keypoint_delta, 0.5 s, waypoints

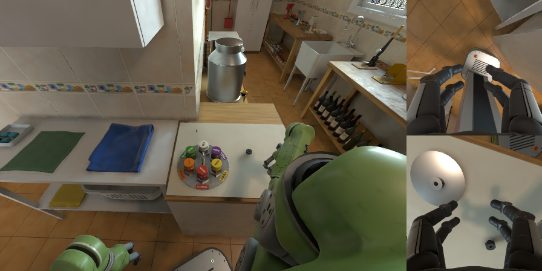R 360 672 395, -2 100 0, -97 -2 -25, 60, tips 18 -38 146, 18 38 146, -18 37 146, -18 -38 147. L -264 674 26, 0 100 0, 67 0 74, 40, tips 18 28 147, 18 -28 146, -18 -28 146, -18 28 147. Base. Camera 749, 0 74 68, 100 0 0

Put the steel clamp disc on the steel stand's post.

R590521496495500510511501489t500500500i500500500m500500500r500499500 L501500500496500497502500504i500500500m500500500r500500500 B500500500
